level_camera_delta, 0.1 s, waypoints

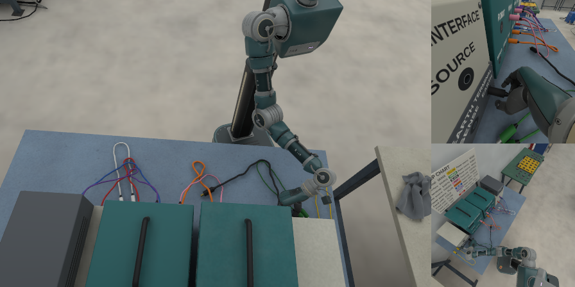R 351 1059 271, -5 83 -56, -100 1 10, 20, tips 14 23 124, 15 74 126, 6 43 69, -10 41 60, -22 40 54. Base. Camera 1108, 7 87 49, 100 -8 0

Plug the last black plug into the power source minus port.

R499500500501499500501t500499500i500498499m500500505r500499505l500499504 B500499500
